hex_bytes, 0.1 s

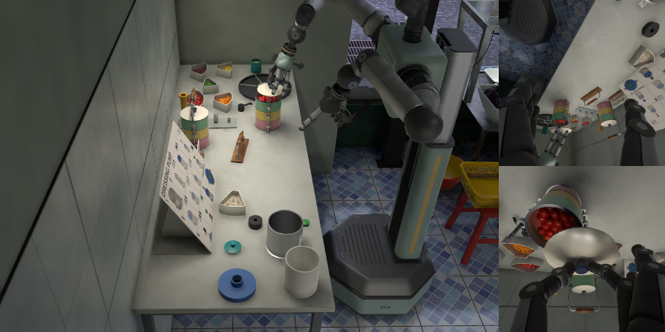R 103 1048 1907, -40 90 -14, 32 0 -95, 18, tips 0 -19 144, 23 79 145, 0 16 146, -23 77 145. L 255 969 1488, -27 92 28, -86 -10 -51, 126, tips 0 76 145, 23 -74 147, 0 -74 146, -23 -74 147. Base. Camera 2086, 0 62 79, 100 -1 0

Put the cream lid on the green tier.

82274C7FA80080A819FA48008008008008008008008008008008008007FC7FC7FF800800800000800800800800800800800800800800800800800800800
